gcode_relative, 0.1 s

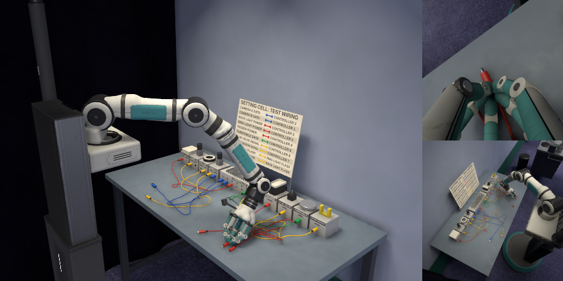R 402 -360 837, -65 -4 -76, 75 4 -66, 5, tips 0 -10 146, 11 -4 147, 8 7 145, -8 7 145, -11 -4 146. Base. Camera -487 -1369 1748, 58 74 -34, 79 -62 0

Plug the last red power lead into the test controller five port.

G91 G1 X0.0 Y0.0 Z0.0 A0.0 B0.0 C0.0 S0.0
